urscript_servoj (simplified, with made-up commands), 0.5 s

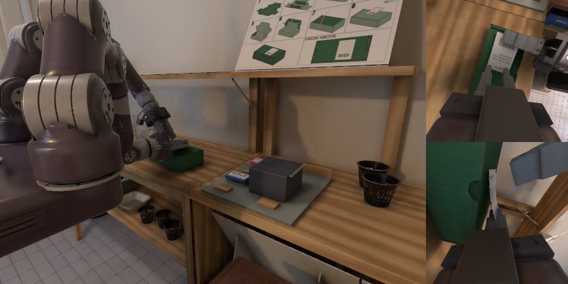R joints -50 32 66 68 58 -76 -127, 497 48 889, 99 -10 -11, 14 42 90, 4. L joints 11 28 36 78 50 52 -133, 503 139 900, 10 -60 -79, -99 -10 -5, 25. Torso joints 665. Base. Camera -79 -604 1134, 72 64 -27, 66 -75 -3
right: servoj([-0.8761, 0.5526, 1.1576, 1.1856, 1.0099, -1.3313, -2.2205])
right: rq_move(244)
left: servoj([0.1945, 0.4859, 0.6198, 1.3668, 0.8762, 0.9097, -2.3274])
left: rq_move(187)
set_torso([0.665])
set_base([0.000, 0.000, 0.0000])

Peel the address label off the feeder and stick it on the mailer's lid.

right: servoj([-0.8724, 0.5878, 1.1568, 1.1677, 0.9896, -1.3459, -2.2360])
right: rq_move(255)
left: servoj([0.1392, 0.5112, 0.6601, 1.3592, 0.9437, 0.8502, -2.3617])
set_base([0.000, 0.000, 0.0002])
